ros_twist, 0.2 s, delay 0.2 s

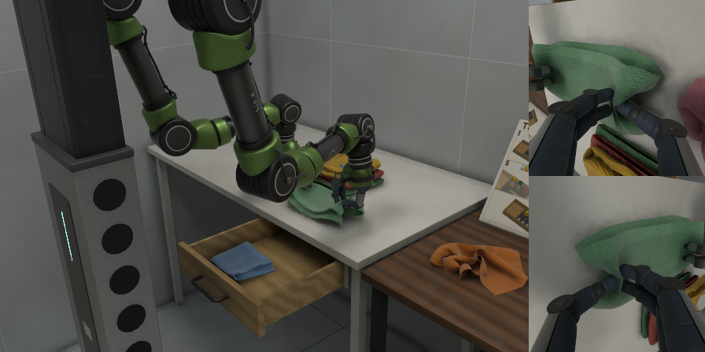R 539 -75 838, 5 49 -87, -1 87 49, 1, tips 0 -7 141, 12 11 146, -12 11 145. L 538 92 838, 6 -53 -85, -1 85 -53, 3, tips 0 8 142, 12 -12 146, -12 -12 146. Base. Camera -414 -1013 1479, 55 74 -38, 79 -61 -5

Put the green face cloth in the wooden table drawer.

right_twist: {linear: {x: 0.000, y: 0.000, z: 0.000}, angular: {x: 0.00, y: 0.00, z: 0.00}}
right_gripper: {position: 0.000}
right_thumb: {thumb_x: 0.000, thumb_y: 0.000, thumb_z: 0.000}
right_index: {index_x: 0.000, index_y: 0.000, index_z: 0.000}
right_middle: {middle_x: 0.000, middle_y: 0.000, middle_z: 0.000}
left_twist: {linear: {x: 0.000, y: 0.004, z: 0.002}, angular: {x: 0.00, y: 0.00, z: 0.00}}
left_gripper: {position: 0.000}
left_thumb: {thumb_x: 0.000, thumb_y: 0.000, thumb_z: 0.000}
left_index: {index_x: 0.000, index_y: 0.000, index_z: 0.000}
left_middle: {middle_x: 0.000, middle_y: 0.000, middle_z: 0.000}
cmd_vel: {linear: {x: 0.000, y: 0.000}, angular: {z: 0.00}}
